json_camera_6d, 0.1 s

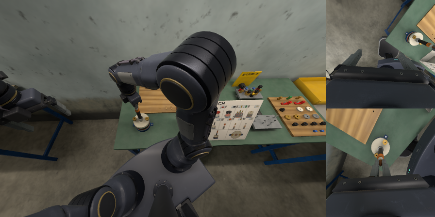R -150 -16 588, 0 52 85, 64 66 -40, 9. L -409 41 389, 0 52 86, 85 -45 27, 110. Base. Head -32 59. Camera 764, 0 -52 -86
{"right": {"position": [-0.150, -0.016, 0.588], "rotation": [0.768, -0.548, 0.331, 0.641, 0.656, -0.399], "gripper": 0.009}, "left": {"position": [-0.409, 0.041, 0.389], "rotation": [-0.524, -0.729, 0.441, 0.852, -0.449, 0.271], "gripper": 0.110}, "base": [0.000, 0.000, 0.000], "head": [-0.552, 1.028]}

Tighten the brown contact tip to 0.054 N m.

{"right": {"position": [-0.150, -0.016, 0.588], "rotation": [0.982, -0.163, 0.094, 0.188, 0.843, -0.504], "gripper": 0.000}, "left": {"position": [-0.409, 0.041, 0.389], "rotation": [-0.524, -0.729, 0.440, 0.852, -0.449, 0.271], "gripper": 0.110}, "base": [0.000, 0.000, 0.000], "head": [-0.550, 1.028]}
